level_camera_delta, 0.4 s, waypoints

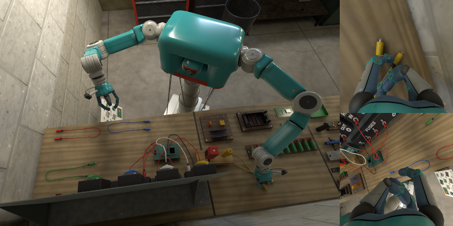R -271 753 375, 23 80 -55, -31 60 74, 0, tips 0 22 80, 15 0 123, 0 -7 98, -15 0 123. L 501 977 45, 32 80 -51, 42 -60 -68, 0, tips 0 -22 80, 15 0 123, 0 8 98, -15 0 123. Base. Camera 1860, 1 91 42, 100 -1 0

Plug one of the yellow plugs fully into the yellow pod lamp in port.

Rt500501505i500500500m500490489r500500500 L501508495500498501500t500499505i500500500m500509489r500500500 B500500500
